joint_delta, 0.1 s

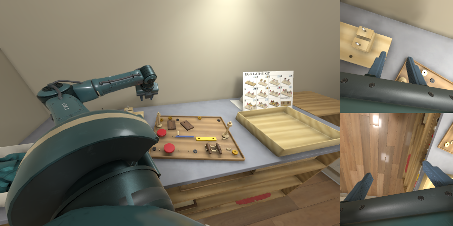R joints 126 22 -104 77 -57 97 -126, 479 -96 334, 0 0 -100, 0 100 0, 110. L joints 89 110 -83 112 57 -89 -106, 287 657 186, 12 58 -81, 96 -26 -5, 45. Torso joints 367. Base. Head 57 34. Camera 77 74 493, 45 69 -57, 84 -54 0

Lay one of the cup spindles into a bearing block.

R499501499502499497501500 L478463456649339427696500 T502 B500500500
